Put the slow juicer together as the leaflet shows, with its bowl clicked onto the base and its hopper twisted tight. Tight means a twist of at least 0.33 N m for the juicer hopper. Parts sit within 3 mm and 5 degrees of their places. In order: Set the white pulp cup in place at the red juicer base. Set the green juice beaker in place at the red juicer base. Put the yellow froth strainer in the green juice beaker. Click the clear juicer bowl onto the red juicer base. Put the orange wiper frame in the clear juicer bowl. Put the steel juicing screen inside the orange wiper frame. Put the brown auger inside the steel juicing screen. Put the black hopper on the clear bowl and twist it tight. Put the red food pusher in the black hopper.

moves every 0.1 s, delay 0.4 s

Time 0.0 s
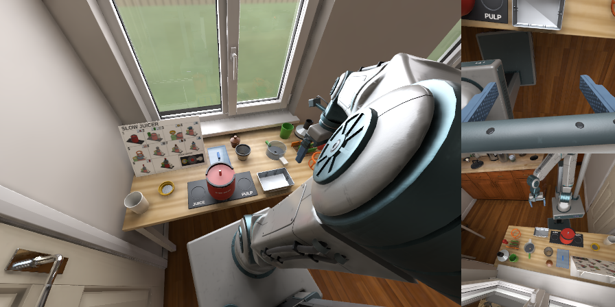C548 R571600339500600500592501539110e529519264

hold
R496500500500499500500
R490501500500498500500
R478506499501495499500
R465514499501492499500
R456520498500490500500
R452523498499489501500
R450523499500489501500
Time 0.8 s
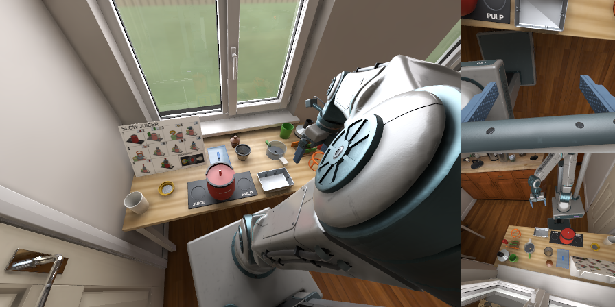C548 R567600339500600500591500541110e530519263

R449522498500489500500
R448521498500488500500
R448520499500488501500
R447519499500489501500
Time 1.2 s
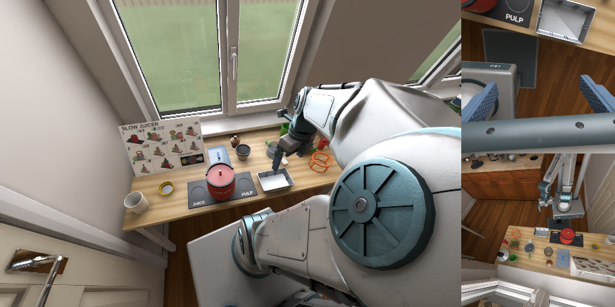C548 R548609338500600500584500555110e530520257

R447518498500489501497
R446517498500488501500
R446517498500488501500
R446517498500489501500
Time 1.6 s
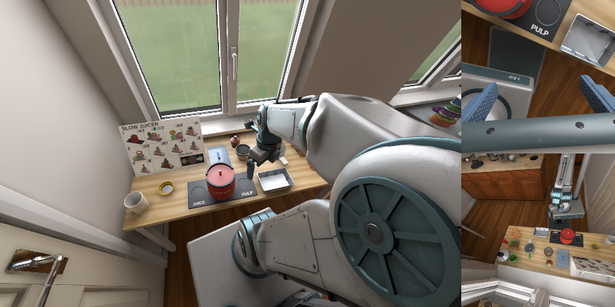C548 R526618337501600500573500568110e531520258

R446517499500489501500
R446517499500488501500
R446517499500488501500
R445516498500489501500
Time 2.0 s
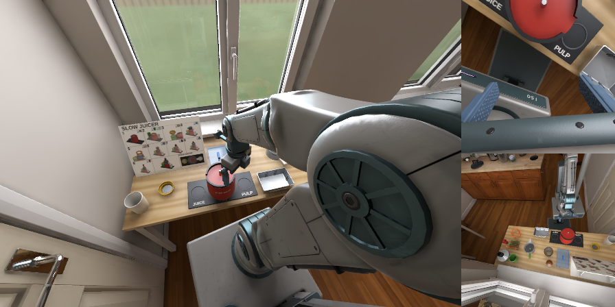C548 R503626335501600500560500580107e529519266

R445516498500489501500
R445516499500488501500
R446516499500488501500
R446516499500489501500
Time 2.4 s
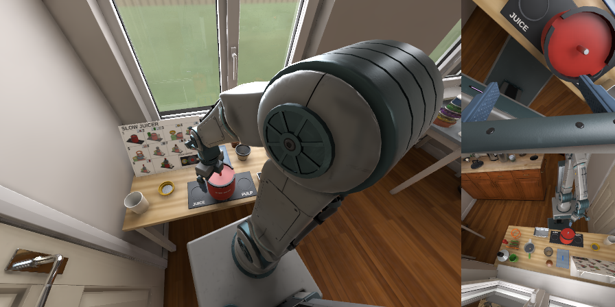C548 R481633335501600500546500589107e522517279

R445516499500489501497
R445516498500489501500
R446516498500489500500
R447515498500488500500
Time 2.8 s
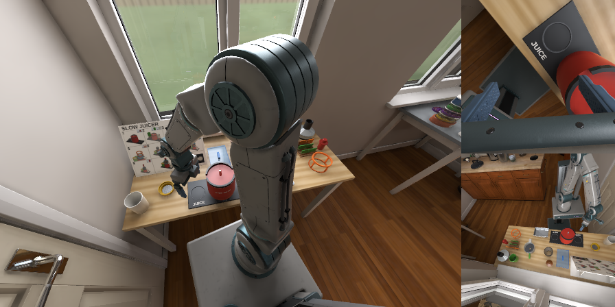C548 R457640333501600500530500595107e509519293

R447515498500488501500
R447516498500489501500
R447516498500489501500
R447515498501489501500
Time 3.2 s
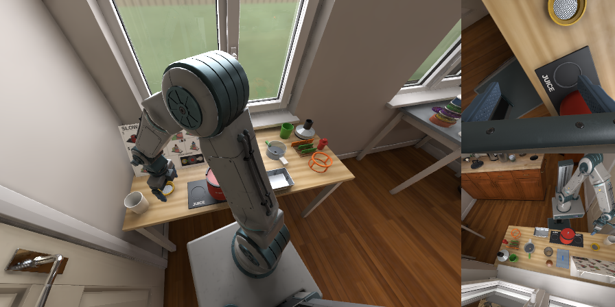C548 R434647332501600500513500599104e492526305

R447515498501489501497
R451514498500489500497
R457513499500490500500
R467509499500493501500
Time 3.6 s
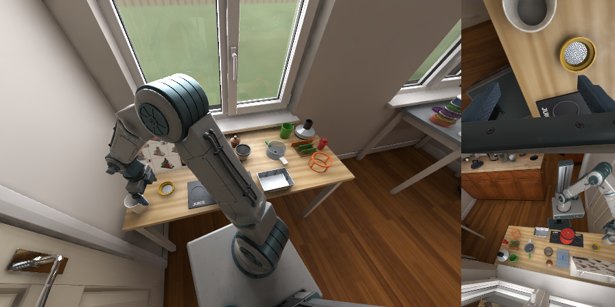C548 R411654331500600499496501600104e476536312

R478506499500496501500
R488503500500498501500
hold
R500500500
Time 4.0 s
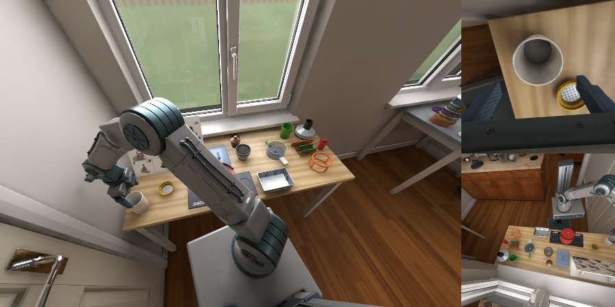C548 R391660330501600500481500598101e462549315

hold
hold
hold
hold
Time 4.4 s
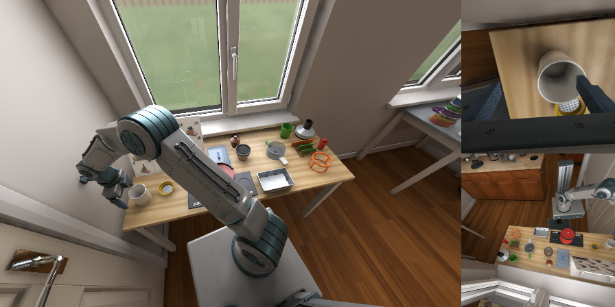C548 R386662330500600500478500598101e458553316

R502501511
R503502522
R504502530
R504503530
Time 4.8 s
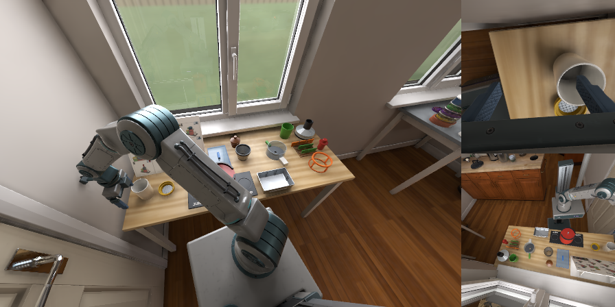C548 R386662330500600500478500598101e458553316

R504508528
R503513524
R501518515
R501521506501499500500
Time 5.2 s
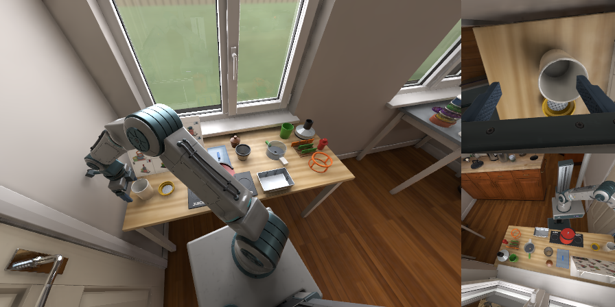C548 R387662340500600499478500598101e458555320

R500520501
R500515500
R500508500
hold
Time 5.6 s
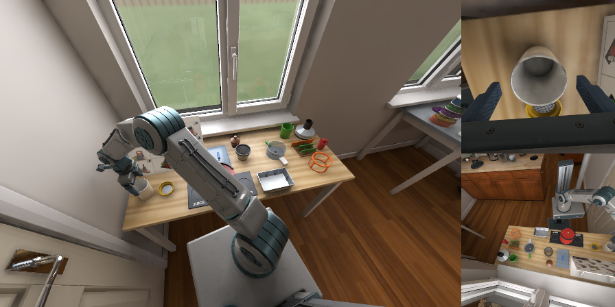C548 R388669348500600499478501598101e458560325

R501500500
R501500500500500500474
hold
hold
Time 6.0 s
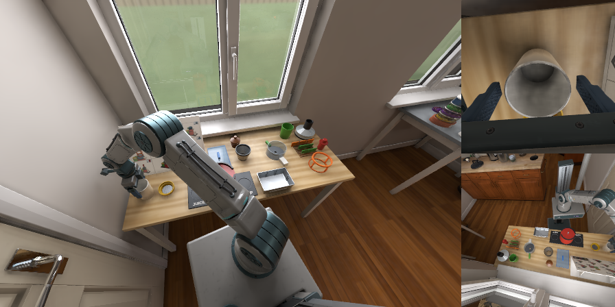C548 R388674348500600500477500597101e456563326

hold
hold
hold
hold
R500500500500500500494
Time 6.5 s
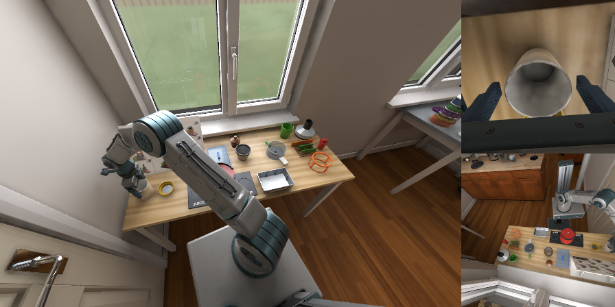C548 R389674348500600500477500597101e456563326

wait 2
R501488499
R503475497
R511465488
R520463480
R529465475
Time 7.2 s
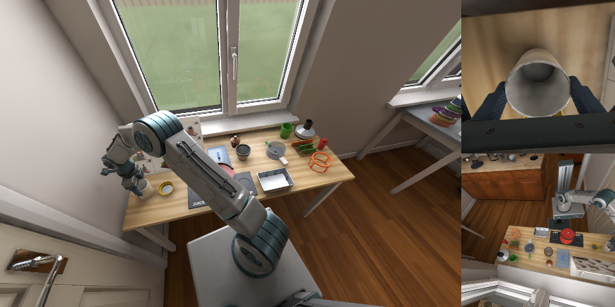C548 R389674348500600500477500597079e456563326

R535469473
R539473473
R540475472
R541475472
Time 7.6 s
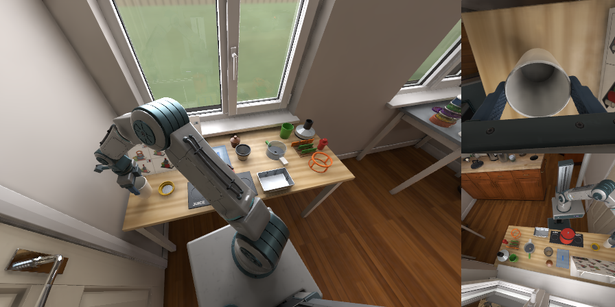C548 R395659342500600501477499597079e462552322

R541475472
R541476473
R541477472
R541477472
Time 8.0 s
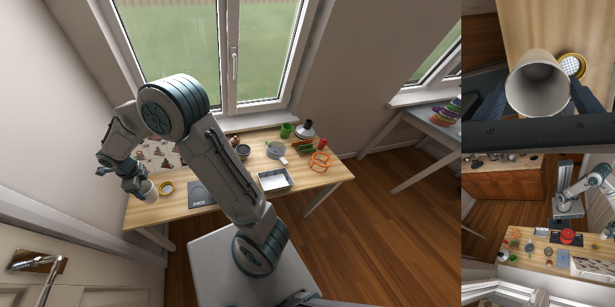C548 R411648330500600501477499597079e476536313

R540477473
R536479476
R530482479
R521487485
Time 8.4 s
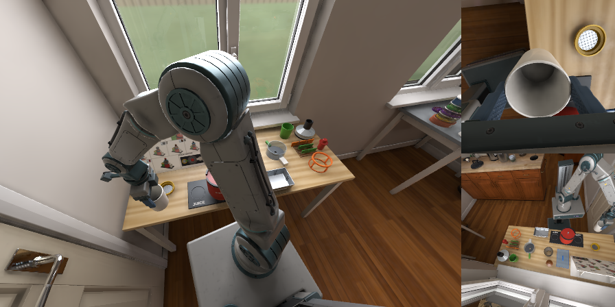C548 R429638319499600501477499597079e493525301

R514492491
R507496496
hold
hold
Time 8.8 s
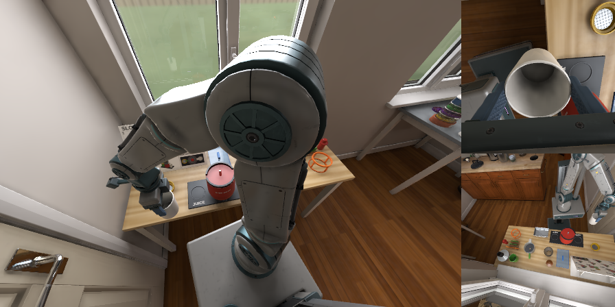C548 R443629309500600501477499597079e509518286

hold
B496500500
B486500500
B472500500
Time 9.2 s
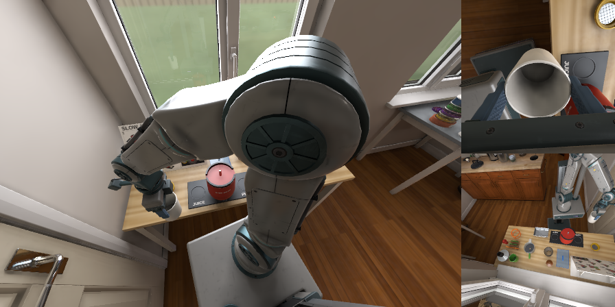C548 R446628307500600500477500597079e514518282

B458500500
B448500500
B442500500
B441500500
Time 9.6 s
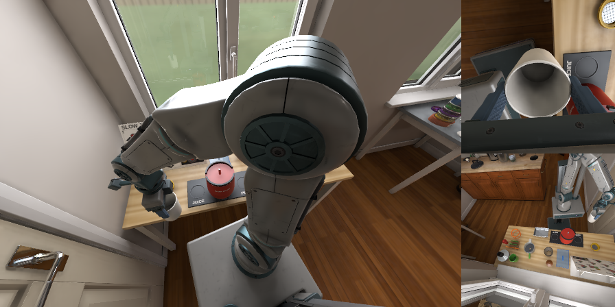C548 R446628307500600500477500597079e513518283

B443500500
B450500500
B461500499
B474500499
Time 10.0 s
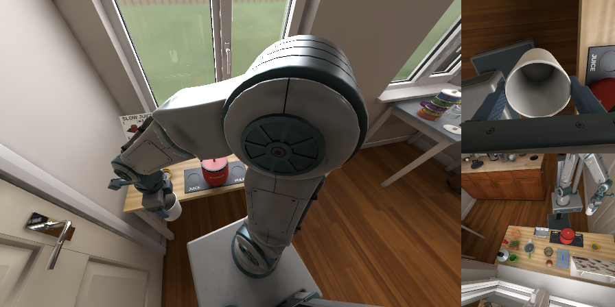C548 R446628307500600500477500597079e512518285

B489500499
B498500496
B502500489
B501500480
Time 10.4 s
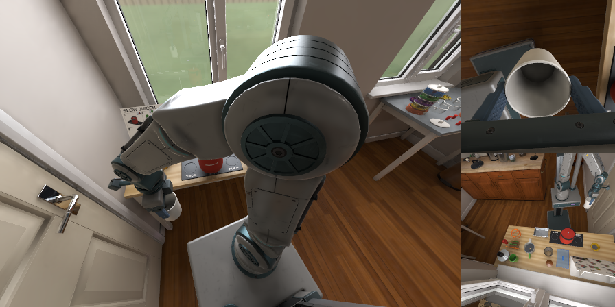C548 R446628307500600501477499597079e513518284

B500500471
B499500463
B500500455
B500500449
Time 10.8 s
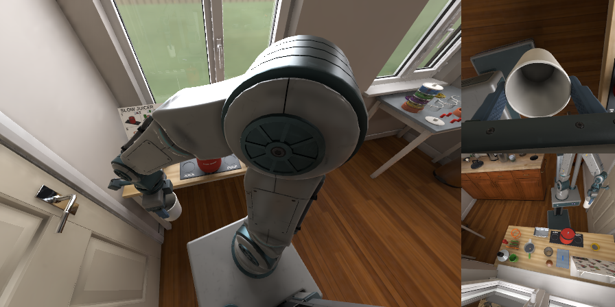C548 R446628307500600500477500597079e513518282

B500500443
B500500437
B500500431
R500500501 B500500426
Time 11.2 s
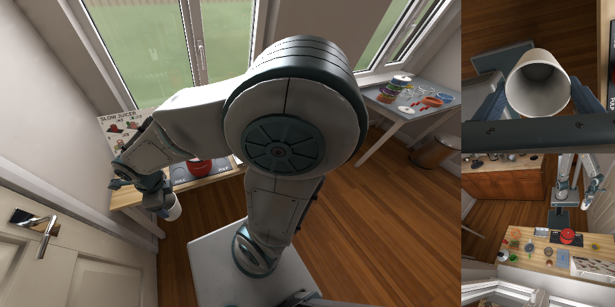C548 R446628307500600500477500597079e513518282

B500500422
R501499501500501500500 B500500419
B500500417
B500500416
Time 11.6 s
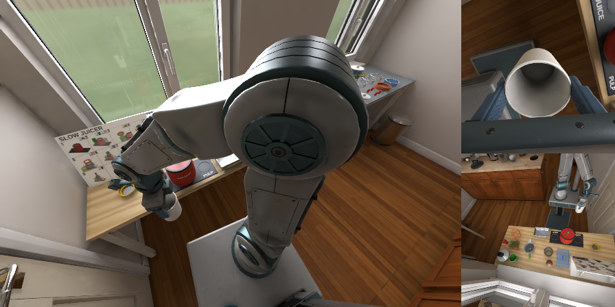C548 R446628307500600500477500597079e513518282

R500500500 B500500416
B500500417
B500500418
B500500420
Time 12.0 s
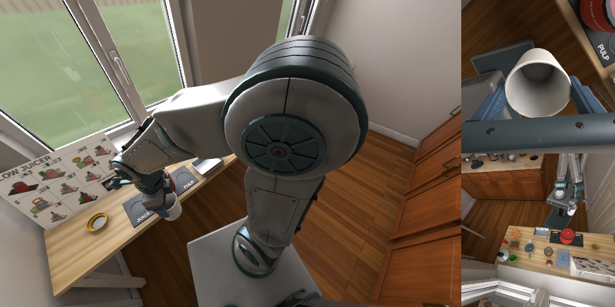C548 R446628308500600500478500598079e513518282

B500500424
B500500428
B500500433
B500500439
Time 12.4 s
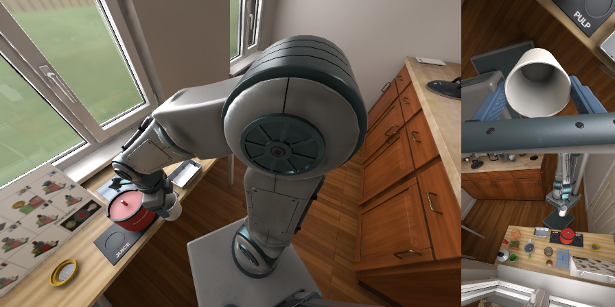C548 R446628308500600500478500598079e513518282

B500500445
B500500452
R500500499 B500500459
B500500468
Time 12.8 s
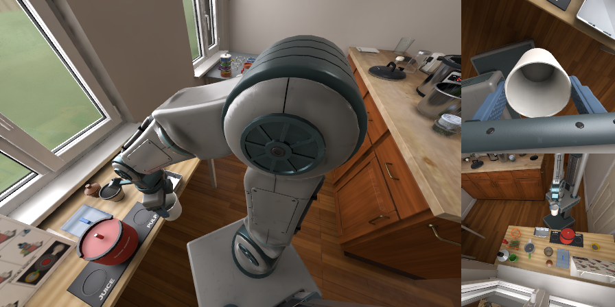C548 R446628308500600500478500598079e513518282

R500499499500499500500 B500500476
B500500484
B500500492
R499500500 B503500502
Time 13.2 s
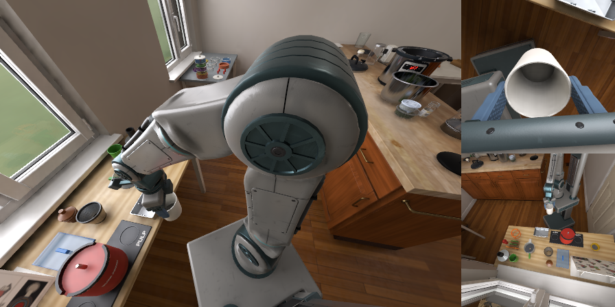C548 R446628307500600500478500598079e513518282

B509500514
B517500527
R500500500 B526501538
B533501548
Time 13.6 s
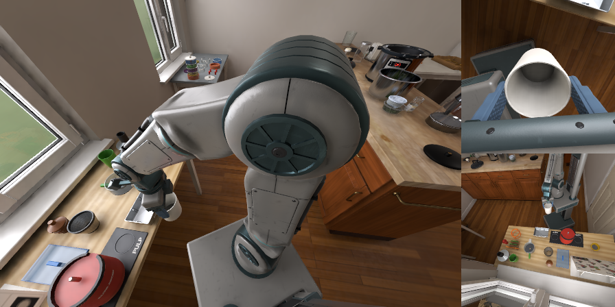C548 R446628307500600500477500597079e514518282

B540502557
B545503565
R499500500 B550503571
B553503574
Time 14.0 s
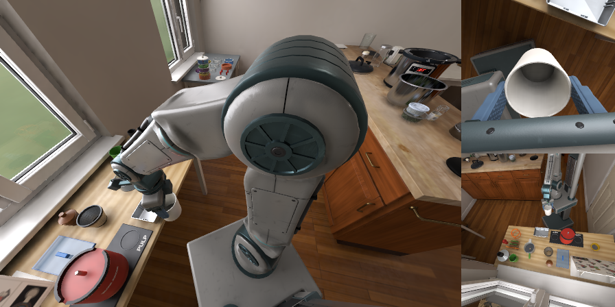C548 R446628307500600500477500597079e514518281

B555504577
B556504580
B555504579
B553504575
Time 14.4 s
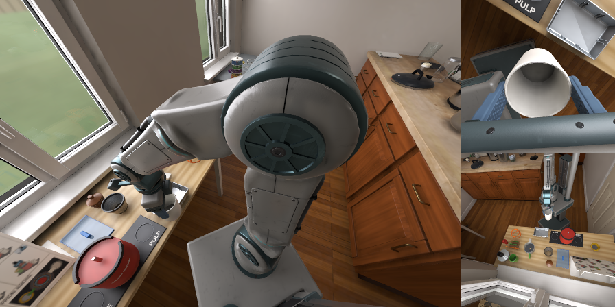C548 R446628307500600500477500597079e515518280

B550504571
B546503564
B541503555
B535502547
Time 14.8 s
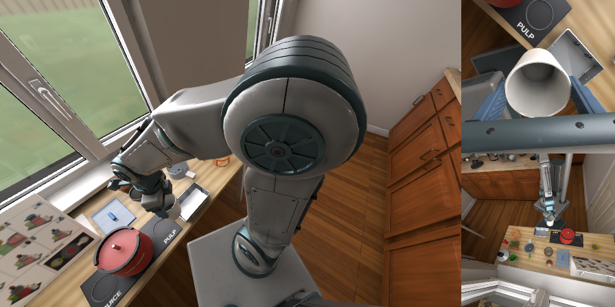C548 R446628307500600500477500597079e515518280

B527502537
B519501525
R501499500 B511501514
hold
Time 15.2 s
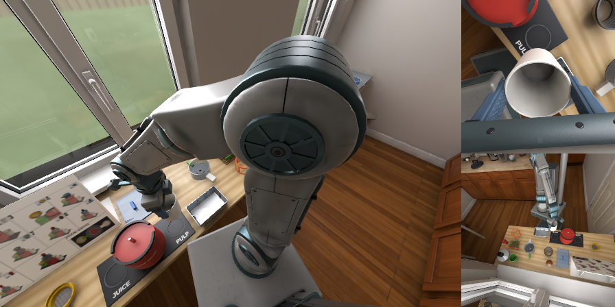C548 R446628307500600500477500597079e514518281

hold
hold
hold
hold
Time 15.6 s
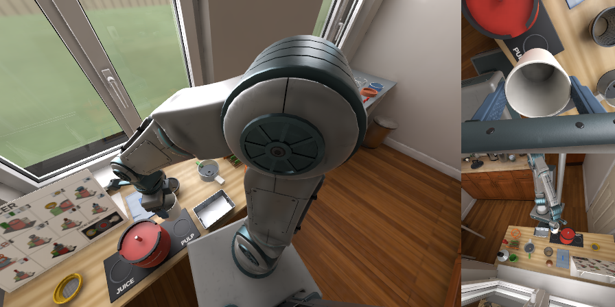C548 R446628307500600500477500597079e514518282

R500512499 B500500500
R499526497
R498537497
R498542497
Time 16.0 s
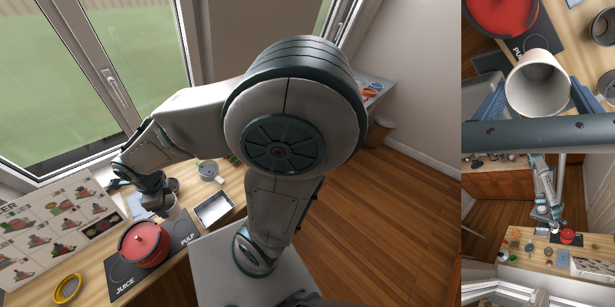C548 R446628307500600500477500597079e513518282

R499545498
R499545499
R499543499
R499539499
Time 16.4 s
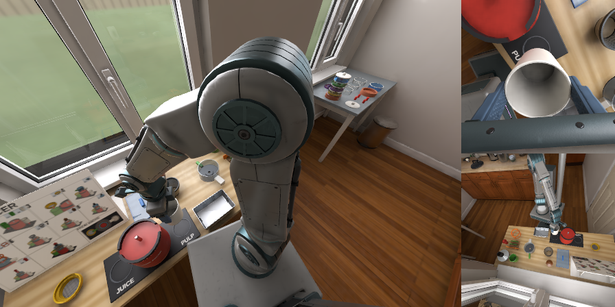C548 R445640306500600500478500597079e508519288

R499529500
R500519500
R501509500
hold
